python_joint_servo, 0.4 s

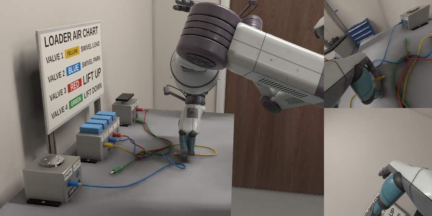R joints 72 57 3 140 30 -59 126, 653 -286 450, 71 70 13, 66 -71 23, 119, tips 21 -14 152, 30 130 154, 6 130 155. L joints 151 13 -118 109 -74 101 7, 622 19 0, 9 3 -100, 16 -99 -1, 0, tips 24 -43 132, 27 -71 135, 9 -54 89. Torso joints 274. Camera 485 1062 488, 19 -94 -30, -98 -20 0
right.servo_j([1.257, 0.995, 0.056, 2.441, 0.516, -1.032, 2.201])
right.gripper.move(0.119)
right.move_thumb(0.021, -0.014, 0.152)
right.move_index(0.030, 0.130, 0.154)
right.move_middle(0.006, 0.130, 0.155)
left.servo_j([2.627, 0.229, -2.056, 1.904, -1.285, 1.764, 0.126])
left.gripper.move(0.000)
left.move_thumb(0.024, -0.043, 0.132)
left.move_index(0.027, -0.071, 0.135)
left.move_middle(0.009, -0.054, 0.089)
torso.move(0.274)

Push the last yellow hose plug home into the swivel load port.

left.servo_j([2.658, 0.242, -2.028, 1.903, -1.256, 1.796, 0.108])
left.move_thumb(0.025, -0.050, 0.130)
left.move_index(0.028, -0.065, 0.133)
left.move_middle(0.009, -0.054, 0.083)
